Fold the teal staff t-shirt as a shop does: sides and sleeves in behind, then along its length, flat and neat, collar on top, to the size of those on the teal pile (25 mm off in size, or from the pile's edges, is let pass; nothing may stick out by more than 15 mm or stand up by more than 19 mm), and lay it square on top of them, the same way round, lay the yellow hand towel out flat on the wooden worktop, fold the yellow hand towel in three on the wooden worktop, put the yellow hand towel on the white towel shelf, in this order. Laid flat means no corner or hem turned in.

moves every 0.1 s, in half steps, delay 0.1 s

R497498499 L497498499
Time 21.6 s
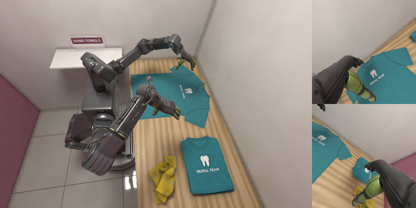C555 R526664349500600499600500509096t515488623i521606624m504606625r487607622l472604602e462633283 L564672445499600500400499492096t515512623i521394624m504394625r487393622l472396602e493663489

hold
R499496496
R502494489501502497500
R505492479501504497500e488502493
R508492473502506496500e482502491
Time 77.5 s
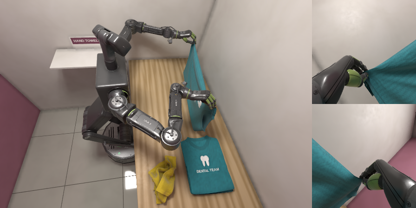C555 R592666366570555455561420497000t510549622i521555627m503554627r488547622l473549609e530660312 L589668517576564493437576512000t520451620i524438627m504448623r487448621l472447609e462657542

R466540496501500504500e499510498 L467540491501500504500
R463544496499500506500 L463542492501500504500
R469534497501500504500 L469536494501500504500
R477526499501500504500 L479524495501502504500
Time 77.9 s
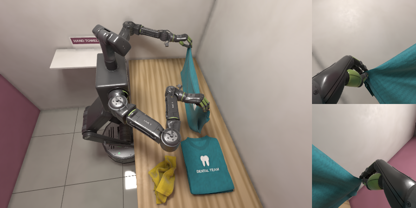C555 R585675365568558455563423497000t510549622i521555627m503554627r488547622l473549609e529663311 L582677516574567493434574512000t520451620i524438627m504448623r487448621l472447609e456662543

R482522498 L484520494
R482520502499500503500e501554504 L482518495499500503500
R479520502e492612506 L479522495
R476526497499500503500t507516493i498483493m501491495e480630506 L477526494499500503500
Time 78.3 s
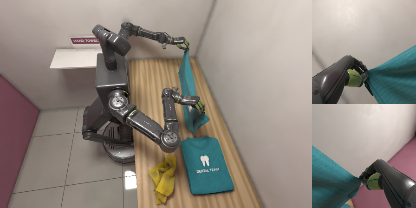C555 R581680366567559456565424497000t510549622i521555627m503554627r488547622l473549609e529676312 L578682515573568493433573512000t520451620i524438627m504448623r487448621l472447609e453664544

R476528493499502503500t508521489i498480491m501489494e477604509 L477526494501500504500
R479524495501502502500t507518492i498482493m501490495e481566508 L479520495
R486514497t507514494i499484494m502492496e488538503 L485514496
R493506497500500500500e494518502 L493506497
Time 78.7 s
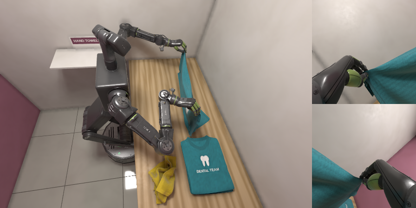C555 R577686365565561455567426496000t510549622i521555627m502554626r488547622l473549609e525692314 L573688514571570493431572512000t520451620i524438627m504448623r487448621l472447609e450666544

hold
R499498498 L499498498
hold
hold
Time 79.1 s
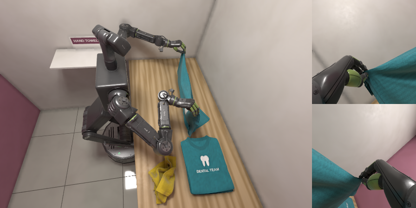C555 R577687365565561455567426496000t511549622i524555627m504554626r488547622l473549609e525693314 L573688514571570493431571512000t520451620i524438627m504448623r487448621l472447609e450666544

hold
hold
B496500500
B485501500
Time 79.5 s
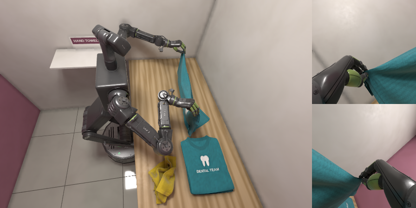C555 R577687365565561455567426496000t511549622i524555627m504554626r488547622l473549609e524693314 L573688514571570493431571512000t520451620i524438627m504448623r487448621l472447609e449666544

L495494496500500500500 B470502500
B456503500
B447503500
B444504500
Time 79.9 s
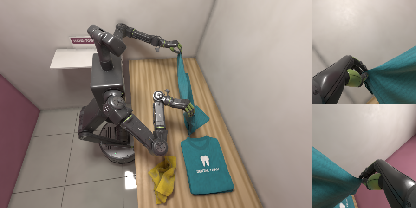C555 R562687364565561455567426496000t511549622i524555627m504554626r488547622l473549609e507693311 L559688513571570493431571512000t520451620i524438627m504448623r487448621l472447609e431666542

L502500499 B446504500
B453503500
B464502500
B479501500
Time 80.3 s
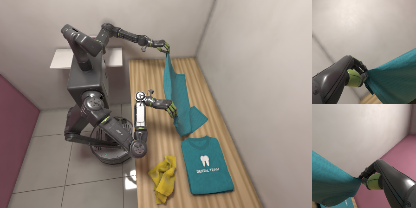C555 R539686361566561455566425496000t511549622i524555627m504554626r488547622l473549609e486693309 L535688510571570492431572512000t520451620i524438627m504448623r487448621l472447609e412666540

hold
hold
hold
hold
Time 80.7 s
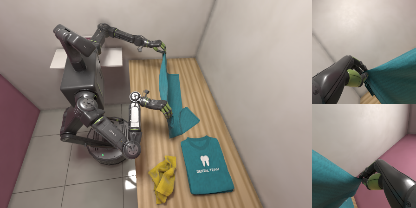C555 R537687361565561455567426496000t511549622i524555627m504554626r488547622l473549609e485693309 L534689509571570492431571512000t520451620i524438627m504448623r487448621l472447609e410666539

hold
hold
hold
hold
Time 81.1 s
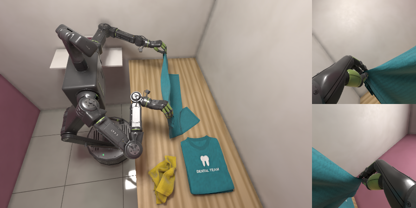C555 R536686360565561455567426496000t511549622i524555627m504554626r488547622l473549609e485693309 L533688509571570493431571512000t520451620i524438627m504448623r487448621l472447609e410666539

hold
hold
L496496498
hold
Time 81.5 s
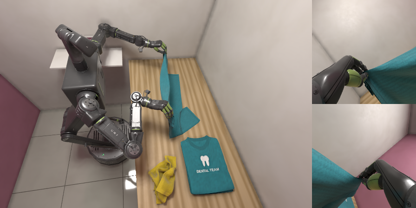C555 R537687361565561455567426496000t511549622i524555627m504554626r488547622l473549609e485693309 L533689509571570492431571512000t520451620i524438627m504448623r487448621l472447609e410666539

hold
R494504499501500502500 L494504499
R492512498e494516502 L493512500499500503500
R487522502501498504500e487532506 L488520501499500506500
